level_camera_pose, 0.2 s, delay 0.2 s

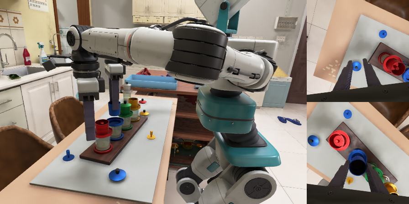R -147 266 732, 0 100 0, -37 0 93, 49. L -171 271 496, 0 100 0, -37 0 93, 31. Base. Camera 439, 1 32 95, 100 -4 0
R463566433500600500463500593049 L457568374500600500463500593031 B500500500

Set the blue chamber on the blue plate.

R463570433500600500463500593043
